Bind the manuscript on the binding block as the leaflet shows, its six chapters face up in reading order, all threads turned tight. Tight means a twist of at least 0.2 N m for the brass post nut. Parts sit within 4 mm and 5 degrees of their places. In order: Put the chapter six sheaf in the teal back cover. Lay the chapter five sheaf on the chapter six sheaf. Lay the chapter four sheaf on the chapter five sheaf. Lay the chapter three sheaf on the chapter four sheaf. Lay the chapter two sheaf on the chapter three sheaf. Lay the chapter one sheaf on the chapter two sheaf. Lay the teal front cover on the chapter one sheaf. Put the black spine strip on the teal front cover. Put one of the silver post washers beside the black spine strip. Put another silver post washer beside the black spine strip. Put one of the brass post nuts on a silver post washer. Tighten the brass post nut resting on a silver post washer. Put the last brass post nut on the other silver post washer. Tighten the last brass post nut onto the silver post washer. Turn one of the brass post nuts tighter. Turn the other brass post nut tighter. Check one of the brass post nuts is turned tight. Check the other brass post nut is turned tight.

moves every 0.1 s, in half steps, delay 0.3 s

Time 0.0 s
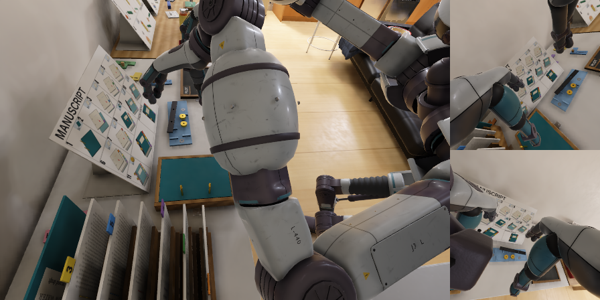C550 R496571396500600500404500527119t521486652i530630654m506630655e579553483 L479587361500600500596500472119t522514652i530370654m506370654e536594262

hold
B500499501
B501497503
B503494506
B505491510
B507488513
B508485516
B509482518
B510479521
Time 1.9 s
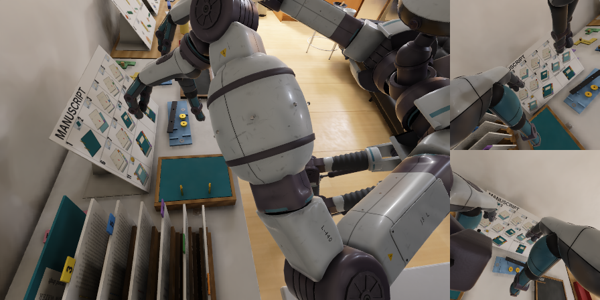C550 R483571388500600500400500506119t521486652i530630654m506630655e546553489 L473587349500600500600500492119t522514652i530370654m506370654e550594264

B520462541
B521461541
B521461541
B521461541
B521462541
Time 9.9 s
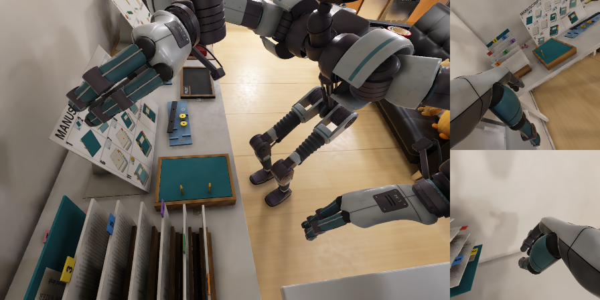C550 R464547304426539445531448421016t521540653i530576655m506576655e457554463 L574615295500600500599500512119t522514652i530370654m506370654e710553322

R526452476494470564500
R511448482495472562500
R502452487495474562500
R498458492498476563500
R494470495500478565500
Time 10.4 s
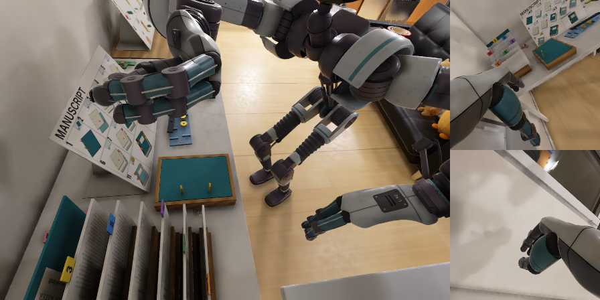C550 R477533294437491423577481440016t521540653i530576655m506576655e457553461 L574615295500600500599500512119t522514652i530370654m506370654e710553322

R493476498500478565500
R492490502504478563500
R489502505507480565500
R494514508508480569500
R508532506511476574500
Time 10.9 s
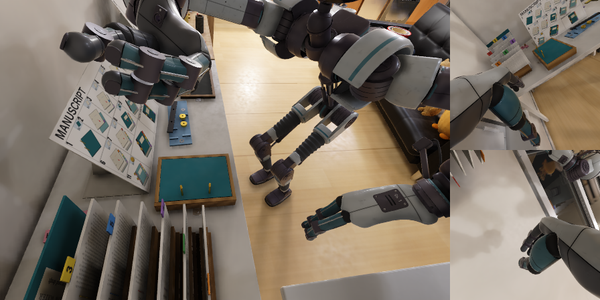C550 R478523293475460412584536460016t521540653i530576655m506576655e457551462 L574615295500600500599500512119t522514652i530370654m506370654e710553322

R532552501514474583500e509482483
R555570496516470589500e513482473
R563584496516470589500e516476468
R562586498515468587500e518474468
R549588502517468585500e518478468
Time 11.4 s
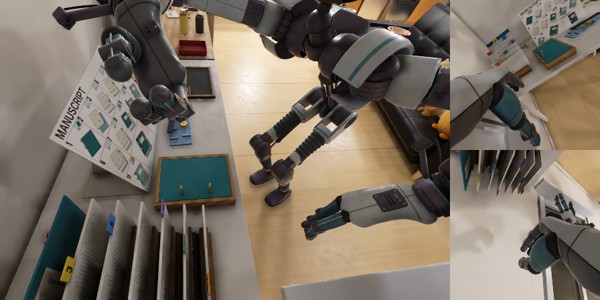C550 R484532294520465408550584479016t521540653i530576655m506576655e458549461 L574615295500600500599500512119t522514652i530370654m506370654e710553322

R531586505518470582500e518480463
R515580508520472582500e519480465
R503572512521474577500e519478467
R493562512522476575500e520478469
R484554515524478572500e520480469
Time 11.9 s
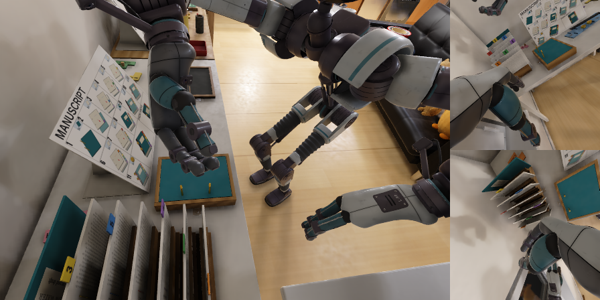C550 R498558295558511419476597496016t521540653i530576655m506576655e462544453 L574615295500600500599500512119t522514652i530370654m506370654e710553322

R475544516524480568500e519484472
R471532515523482564500e518488470
R467522514523486562500e519486472
R464512513521488558500e519486472
R466504512522490554500e518486476
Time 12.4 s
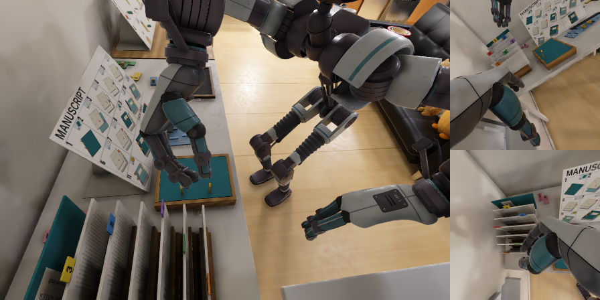C550 R493575300548564440420560500016t521540653i530576655m506576655e467540446 L574615295500600500599500512119t522514652i530370654m506370654e710553322

R467496514522492552500e518486476
R470488513521494548500e518488476
R472484512518496545500e515490481
R474482512516498541500e514490483
R480480510515498537500e514490483
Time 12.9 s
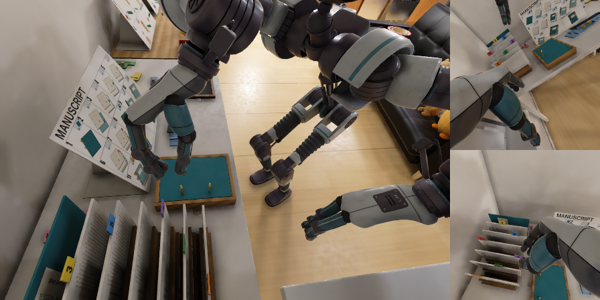C550 R481578305513590459401513498016t521540653i530576655m506576655e471537439 L574615295500600500599500512119t522514652i530370654m506370654e710553322

R484478509514500531500e512492486
R486478510512502528500e512492486
R488478510512502526500e510498485
R492480507509502522500e507498489
R492484507508502519500e506498492
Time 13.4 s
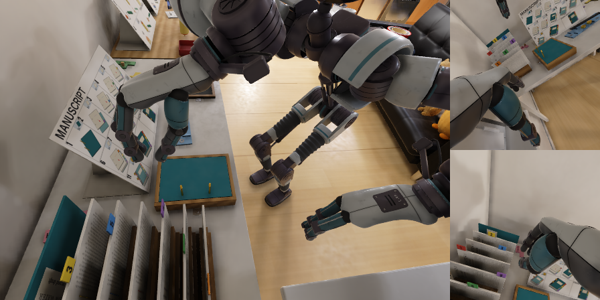C550 R473573309481594472402479496016t521540653i530576655m506576655e474535435 L574615295500600500599500512119t522514652i530370654m506370654e710553322

R493486506506502515500e507494494
R495490504505500511500e507494494
R497492503503500510500e503498497
R499496502e501500498
Re501500498
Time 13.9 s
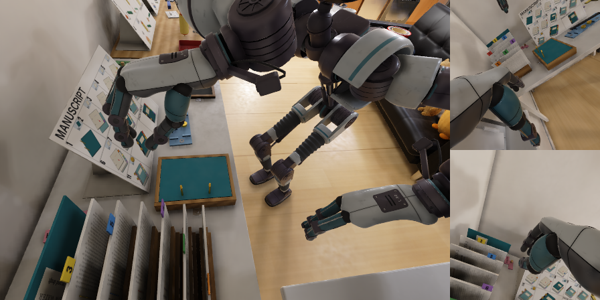C550 R470568311464591480407463494016t521540653i530576655m506576655e476534433 L574615295500600500599500512119t522514652i530370654m506370654e710553322

hold
hold
hold
R505510482
R511520461
R516530443
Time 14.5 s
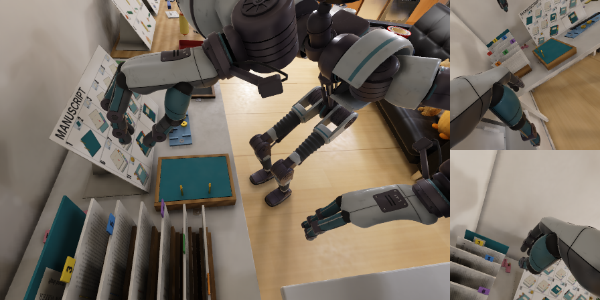C550 R470567312461590481409460494016t521540653i530576655m506576655e477533432 L574615295500600500599500512119t522514652i530370654m506370654e710553322

R518534434
R520540425501500502500
R522542418
R524544413
R522546414
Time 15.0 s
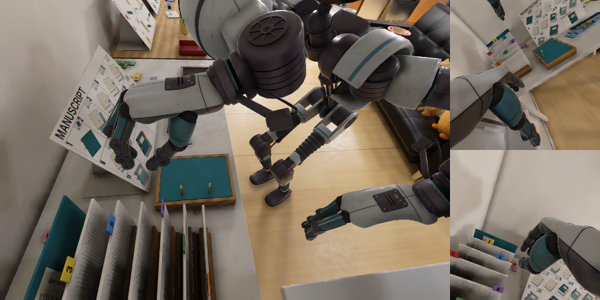C550 R473572301462591481408460494016t521540653i530576655m506576655e482537422 L574615295500600500599500512119t522514652i530370654m506370654e710553322

R521546425498500501500
R517548439
R510550457
R507554475e513538475
R503546489e497544488 L500500500
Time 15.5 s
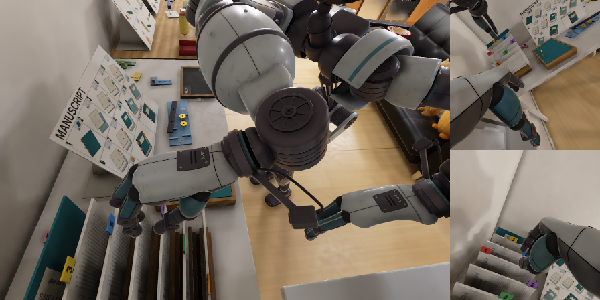C550 R479585279462591482408460494016t521540653i530576655m506576655e497546403 L574615295500600500599500512119t522514652i530370654m506370654e710553322

R499538498e488546493
R498520501e491530497
Re496512499
hold
hold
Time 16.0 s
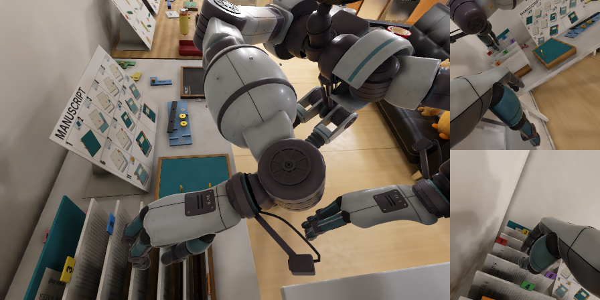C550 R481597272462590482409460494016t521540653i530576655m506576655e500557396 L574615295500600500599500512119t522514652i530370654m506370654e710553322

R502512499
R501524498
R503530495
R503528495
R503528497
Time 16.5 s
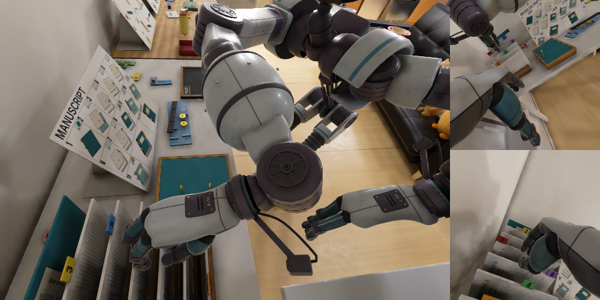C550 R481598272461590481409460494016t521540653i530576655m506576655e499559396 L574615295500600500599500512119t522514652i530370654m506370654e710553322

R501528498
R501526498
R501522498
R501512498
hold
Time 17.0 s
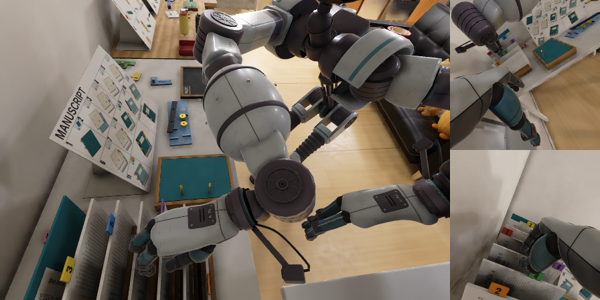C550 R481606271461590481409460494016t521540653i530576655m506576655e500563395 L574615295500600500599500512119t522514652i530370654m506370654e710553322

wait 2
Rt500502500i500498500m500498500
Rt500505500i500495500m500494500
Rt500505500i500495500
Rt500505500i500494500m500494500
Rt500505500i500494500m500494500
